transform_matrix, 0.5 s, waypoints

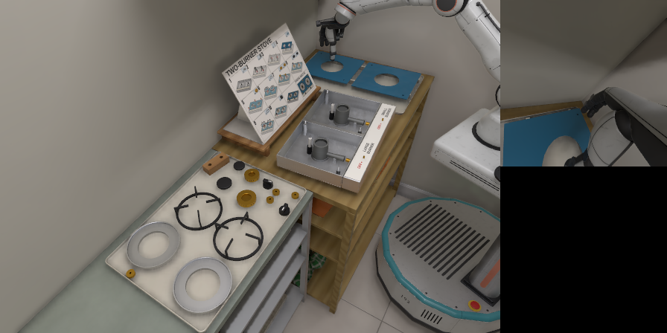R 874 6 90, 4 -4 -100, 88 -46 6, 107, tips 21 2 176, 34 130 178, 9 130 178, -14 57 94, -30 55 84. Base. Camera -246 1172 942, 61 -36 -71, -58 -81 -8
matrix: 0.466 0.884 0.044 0.874 0.885 -0.465 -0.043 0.006 -0.018 0.059 -0.998 0.090; gripper: 0.107; thumb: 0.021 0.002 0.176; index: 0.034 0.130 0.178; middle: 0.009 0.130 0.178; ring: -0.014 0.057 0.094; little: -0.030 0.055 0.084
base: 0.000 0.000 0.000

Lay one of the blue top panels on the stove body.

matrix: 0.354 0.931 0.090 0.926 0.935 -0.353 -0.035 -0.019 -0.001 0.097 -0.995 0.066; index: 0.034 0.131 0.178; middle: 0.009 0.131 0.178
